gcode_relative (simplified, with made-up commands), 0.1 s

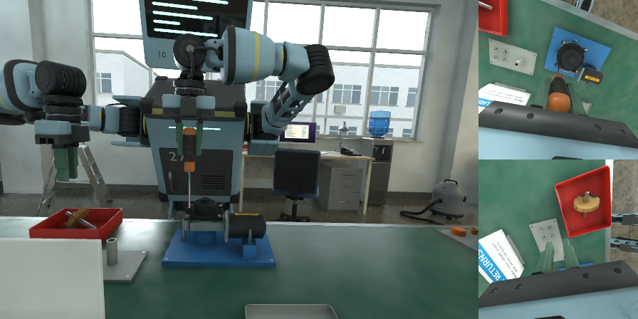R 435 -252 188, 1 0 -100, -100 2 -1, 19. L 438 24 253, 0 1 -100, -8 100 1, 29. Base. Camera 995 107 318, -99 6 -15, 5 100 4

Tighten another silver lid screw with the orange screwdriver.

T2 G91 G1 X0.5 Y-1.1 Z0.0 A-0.2 B-0.1 C12.5 S0.4
